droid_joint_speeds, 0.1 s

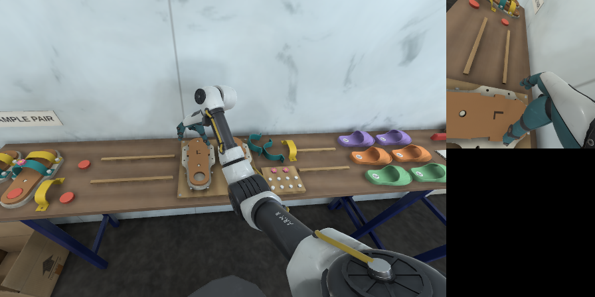R joints 51 11 78 36 -96 -38, 632 -236 81, -1 1 -100, 72 70 -1, 96, tips 15 -11 123, 24 104 125, 7 105 125, -10 40 66, -21 39 60. Torso joints 272. Base. Head -30 40. Camera 113 -47 583, 60 -38 -71, -49 -87 5

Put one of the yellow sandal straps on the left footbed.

[0.00, 0.00, 0.00, 0.00, 0.00, 0.00, 0.00, 0.000, 0.000, 0.000, 0.000, 0.000, 0.000, 0.000, 0.000, 0.000, 0.000, 0.000, 0.000, 0.000, 0.000, 0.000, 0.000, 0.026, 0.040, 0.57, 0.00, 0.00]
